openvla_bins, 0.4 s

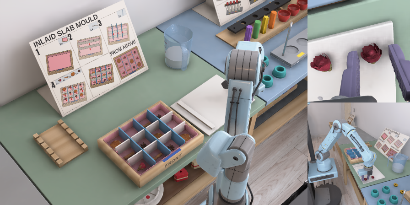R 344 -36 1732, -1 70 71, 65 54 -53, 35. Base. Camera 2014, 0 -70 -71

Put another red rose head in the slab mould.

130 133 130 128 128 128 123 128 128 128
